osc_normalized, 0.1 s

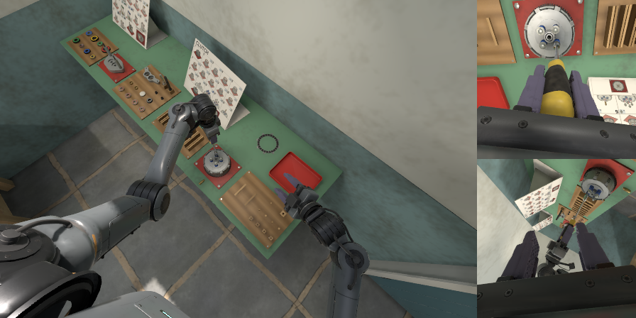R 468 6 1133, 45 72 -54, -79 4 -61, 52. L 530 355 1036, 1 -1 -100, 48 88 0, 33. Base. Head 31 67. Camera 210 30 1838, 34 20 -92, 52 -86 0

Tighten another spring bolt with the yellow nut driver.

[0.000, 0.000, 0.000, 0.000, 0.000, 0.000, -0.10, 0.004, 0.001, 0.000, 0.004, 0.002, -0.330, 1.00, 0.000, 0.000, 0.000, 0.000, 0.000]
